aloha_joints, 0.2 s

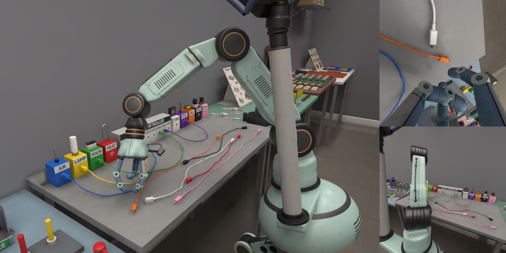R joints -42 22 98 23 48 -93, 313 424 885, -20 38 -90, -44 79 43, 28, tips 0 28 103, 17 9 146, -17 9 147. Torso joints 149. Base. Camera -253 933 1354, 53 -77 -34, -82 -57 1
[-0.729, 0.383, 1.707, 0.402, 0.839, -1.620, 0.20, 0.000, 0.028, 0.103, 0.017, 0.009, 0.146, -0.017, 0.009, 0.147, 0.149, 0.000, 0.000, 0.000]

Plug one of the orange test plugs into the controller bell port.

[-0.745, 0.394, 1.699, 0.388, 0.868, -1.665, 0.20, 0.000, 0.028, 0.102, 0.016, 0.009, 0.146, -0.017, 0.009, 0.146, 0.149, 0.000, 0.000, 0.000]
